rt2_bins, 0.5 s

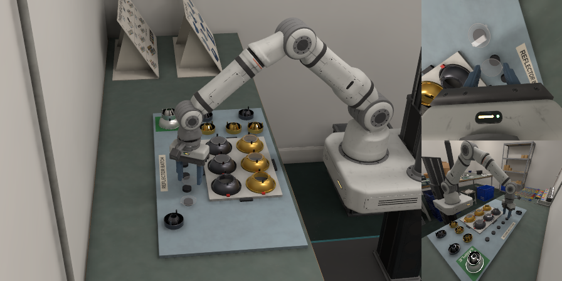R 653 116 54, 0 0 -100, 89 -45 0, 51. Base. Camera 772 1612 1166, -10 -83 -54, -99 12 0

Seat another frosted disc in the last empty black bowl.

0 58 138 153 129 129 193 143 128 128 128
